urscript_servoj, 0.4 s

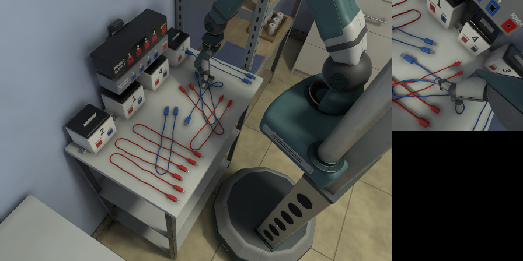R joints -15 34 120 22 -6, 435 113 77, -51 -20 -84, 78 30 -55, 0, tips 74 44 108, 20 45 119, 5 46 118. Torso joints 714. Base. Camera -109 656 841, 42 -38 -82, -61 -79 5
servoj([-0.2626, 0.6005, 2.0888, 0.3855, -0.1026])
rq_move(255)
set_thumb([0.074, 0.044, 0.108])
set_index([0.020, 0.045, 0.119])
set_middle([0.005, 0.046, 0.118])
set_torso([0.714])
set_base([0.000, 0.000, 0.0000])

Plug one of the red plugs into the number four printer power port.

servoj([-0.4311, 0.6077, 2.0440, 0.4358, -0.7696])
set_thumb([0.075, 0.045, 0.108])
set_index([0.020, 0.044, 0.120])
set_middle([0.005, 0.047, 0.118])
set_base([0.000, 0.000, -0.0001])
